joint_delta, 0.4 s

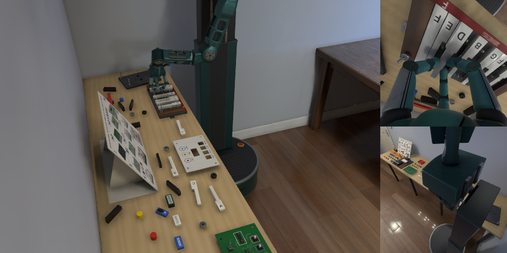R joints 94 15 86 -44 -96 -100, -29 -382 57, -6 0 -100, 100 -1 -6, 15, tips 0 -18 152, 13 7 151, -13 7 151. Torso joints 756. Base. Camera 1615 -692 954, -78 23 -58, 31 95 -3

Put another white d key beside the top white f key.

R503496497506506503485t500512495i497491497m502492497 B500500500
